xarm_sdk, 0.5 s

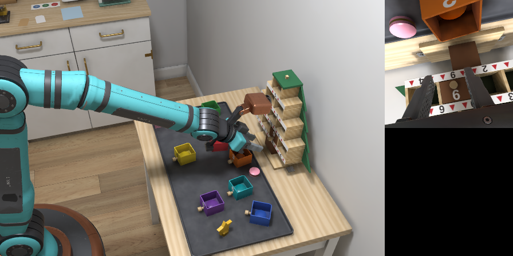R 857 52 98, 78 11 -61, -15 99 0, 44. Camera 487 -849 1050, 13 72 -68, 98 -18 -1
arm.set_servo_cartesian([856.8, 51.5, 97.9, -179.8, 52.4, -171.4])
arm.set_gripper_position(342)

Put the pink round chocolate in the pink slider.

arm.set_servo_cartesian([792.3, 31.3, 91.0, -179.9, 37.0, -188.9])
